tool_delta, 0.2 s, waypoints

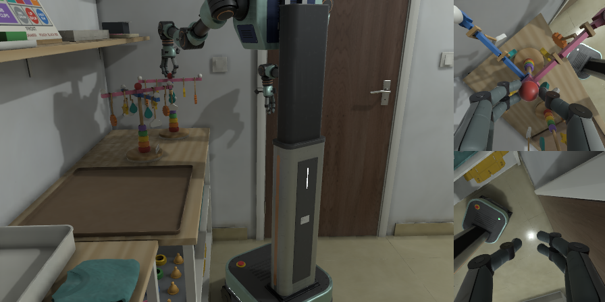R 239 454 1998, 10 99 -4, 41 0 91, 24, tips 0 -21 145, 12 20 146, -12 20 146. L -309 224 1923, 0 100 -1, 78 -1 -62, 26, tips 0 23 146, 12 -21 147, -12 -20 146. Base. Camera 1390, -1 33 94, 100 2 0

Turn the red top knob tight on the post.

R500500500500500500501t500500500i500499500m500500500 L499499500500500555485t500494498i500504499m500502499 B500500500
